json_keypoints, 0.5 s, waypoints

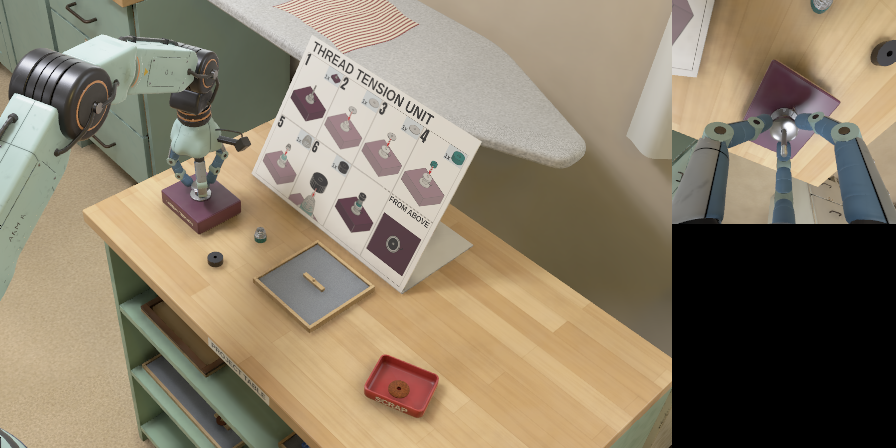R 582 149 64, 1 0 -100, -99 17 -1, 31, tips 0 -24 147, 21 11 147, -20 11 147. Camera -287 -783 1136, 60 42 -68, 61 -79 5
{"arm": {"points": [580.7, 149.2, 184.4, 606.8, 145.0, 64.7, 556.9, 153.3, 64.2], "thumb": [0.0, -23.7, 146.6], "index": [20.7, 11.3, 146.9], "middle": [-19.9, 11.1, 146.9]}}

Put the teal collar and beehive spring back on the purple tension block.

{"arm": {"points": [580.6, 149.1, 213.4, 616.2, 143.0, 93.8, 547.4, 155.1, 93.1], "thumb": [0.0, -33.6, 146.7], "index": [28.0, 16.0, 146.9], "middle": [-28.2, 15.9, 146.9]}}
